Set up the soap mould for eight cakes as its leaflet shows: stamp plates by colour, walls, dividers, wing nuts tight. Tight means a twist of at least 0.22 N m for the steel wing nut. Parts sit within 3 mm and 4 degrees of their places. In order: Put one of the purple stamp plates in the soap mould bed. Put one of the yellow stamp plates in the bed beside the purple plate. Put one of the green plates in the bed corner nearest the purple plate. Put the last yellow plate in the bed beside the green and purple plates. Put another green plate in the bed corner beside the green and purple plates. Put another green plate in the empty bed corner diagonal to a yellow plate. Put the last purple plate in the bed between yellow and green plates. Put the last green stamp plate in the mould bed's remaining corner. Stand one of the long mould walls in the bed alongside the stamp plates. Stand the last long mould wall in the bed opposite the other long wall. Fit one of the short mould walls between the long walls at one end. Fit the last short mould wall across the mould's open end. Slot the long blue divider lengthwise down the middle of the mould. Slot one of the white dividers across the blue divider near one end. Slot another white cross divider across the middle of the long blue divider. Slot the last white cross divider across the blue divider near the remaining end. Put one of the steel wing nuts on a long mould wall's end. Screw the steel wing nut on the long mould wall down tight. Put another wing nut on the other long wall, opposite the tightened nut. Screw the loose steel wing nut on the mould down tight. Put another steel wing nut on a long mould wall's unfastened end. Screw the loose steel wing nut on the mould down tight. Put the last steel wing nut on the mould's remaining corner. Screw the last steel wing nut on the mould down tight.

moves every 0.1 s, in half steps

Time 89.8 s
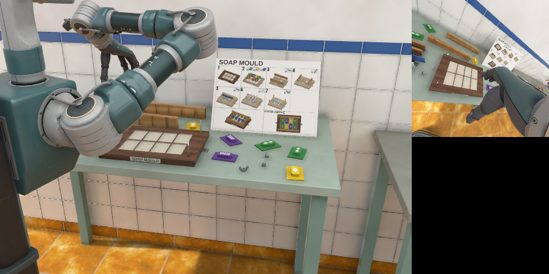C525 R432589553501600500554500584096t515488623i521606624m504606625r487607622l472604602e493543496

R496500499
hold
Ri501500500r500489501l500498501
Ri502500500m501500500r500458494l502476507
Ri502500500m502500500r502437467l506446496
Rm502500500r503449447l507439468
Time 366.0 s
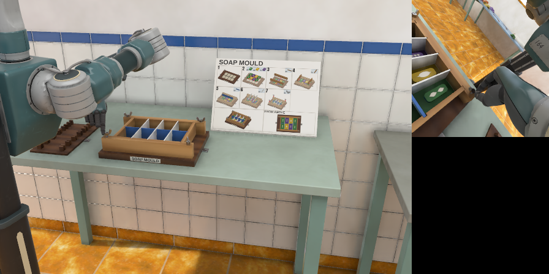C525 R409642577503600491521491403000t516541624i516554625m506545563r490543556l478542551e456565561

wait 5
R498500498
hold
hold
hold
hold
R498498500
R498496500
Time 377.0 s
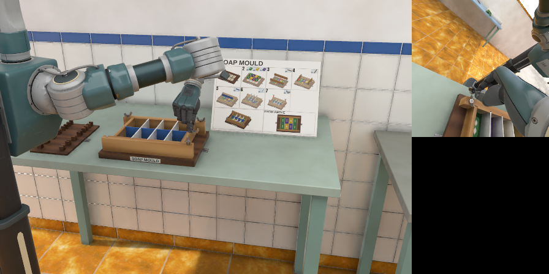C525 R489634559497600491466491406000t515541624i516554625m506545563r490543556l478542551e497563512

R608550474
R589578479
R557592485
R530590493
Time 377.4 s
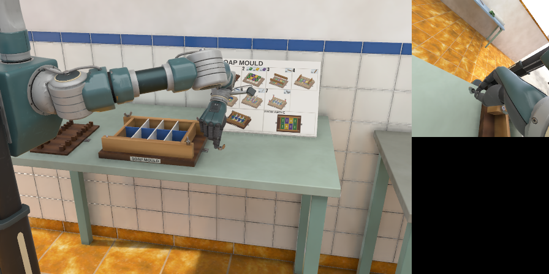C525 R508648554497599491466490406000t516541624i516553625m506545563r490543556l478542551e498571511

R510570500
R502546500
R498520500
R496506499
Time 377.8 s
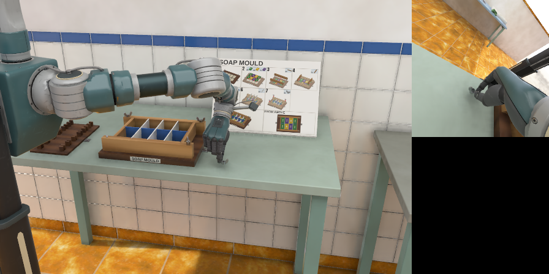C525 R510659554497600491467490406000t516541624i516553625m506545563r490543556l478542551e498576514

hold
R496498499
hold
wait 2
R496496499
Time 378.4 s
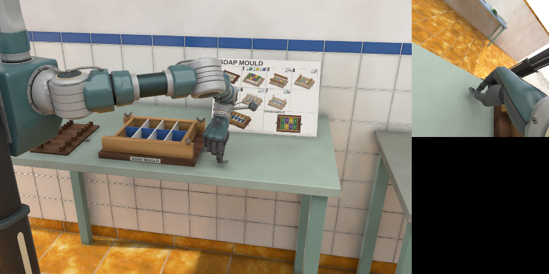C525 R510659554498600491467491406000t516541624i516553625m506545563r490543556l478542551e498576514

hold
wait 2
R498500498
R498502498
R498504500
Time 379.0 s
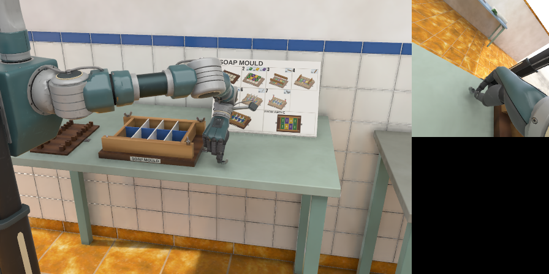C525 R510659554497600491467491406000t516541624i516553625m506545563r490543556l478542551e498576514

R496504499
R496504499
R496506499t503523490
R498508500
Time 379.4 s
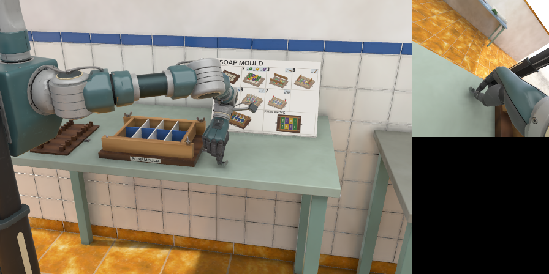C525 R510660554498600491467491406000t516541624i516553625m506545563r490543556l478542551e498577515

R498508500
R498506498
R496506497
R496504497
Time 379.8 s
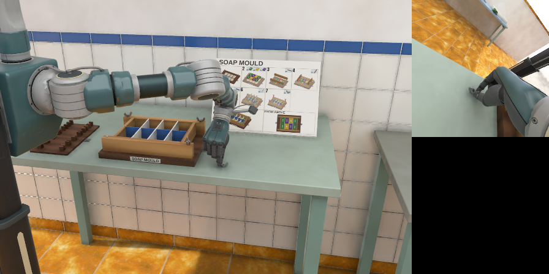C525 R510662554497600491467491406000t516541624i516553625m506545563r490543556l478542551e497578515

R496504499
R498498500
hold
hold
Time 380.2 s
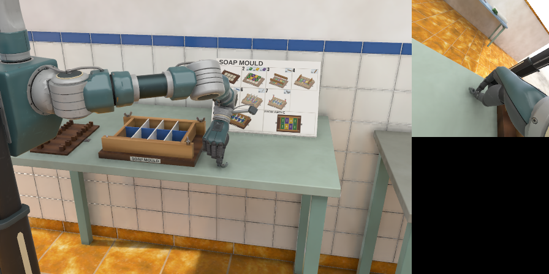C525 R510662554498600491467491406000t516541624i516554625m506545563r490543556l478542551e497578515

hold
hold
hold
Rt502514495i503485494
Rt500502499i500497499
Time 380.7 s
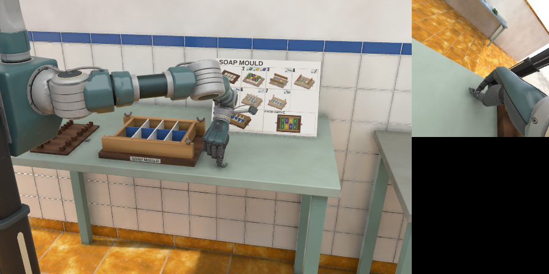C525 R510662554497600491467491406000t516541624i517554625m506545563r490543556l478542551e497578515

Rt500499500i500501500
Rt500499500i499501500
Rt500499500i499502500
Rt500498500i499502500
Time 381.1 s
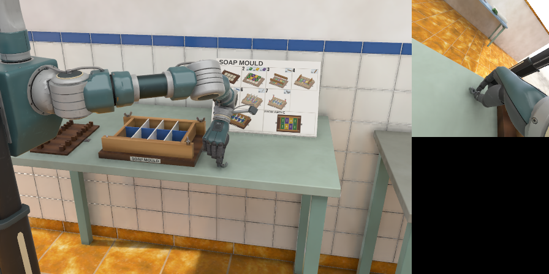C525 R510662554498600491467491406000t515539624i516556625m506545563r490543556l478542551e497578515

Rt500491500i499508500m500499503r500498502l500499502
Rt500491500i499509500m500500504r500497504l500499503
Ri499506500m500497506r500498507l501498506
Rm500499507l500499504
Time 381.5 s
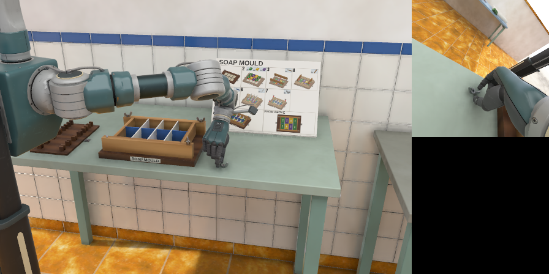C525 R510662554498600491467491406008t515530624i515564625m507543568r490540561l478540555e497578515

Rm500501504r500500503
Rm500501504r500500502l500500502
R496494499r500500502
R496480499m500500502r500500502
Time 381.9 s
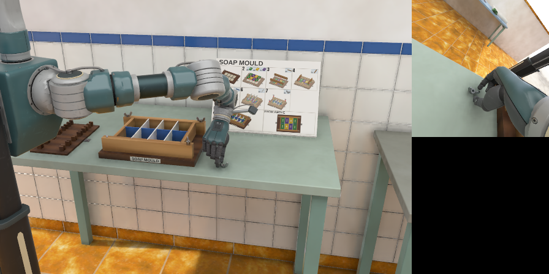C525 R510662554498600491467490406009t515529624i515564625m507543573r490541564l478540558e497578515

R496470497m500500502r500500502l501500502
R498464498
R498470500
R496482499l500499501
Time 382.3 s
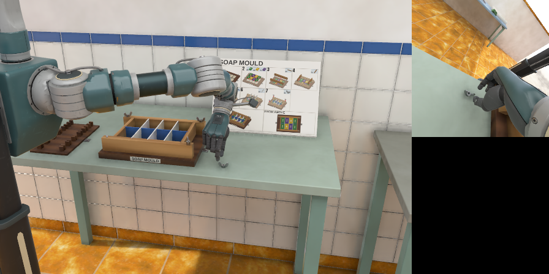C525 R510655554498600491467491406009t515529624i515564625m507543575r490540566l479540559e498575513

hold
hold
R498500500
hold
hold
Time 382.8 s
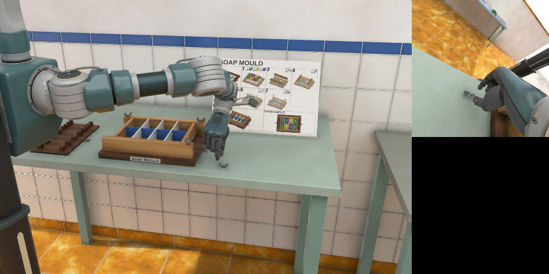C525 R510655554498600491467491406009t515529624i515564625m507543575r490540566l479539560e498575513

R496512497500498500500
R497524495
R498530498
R498526500t500503500i500497500
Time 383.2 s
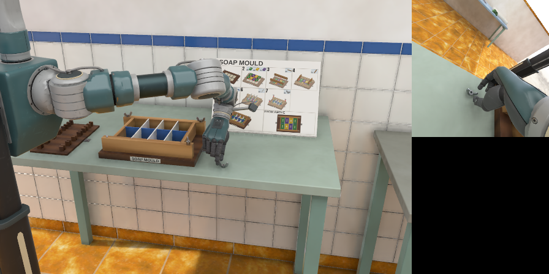C525 R510660553497600491467490406009t515529624i515564625m507543575r490540566l479539560e498577514

R498516500t500505500i501495500
Ri501495500
Rt500505500i501495500
R496498497t500504500i501495500
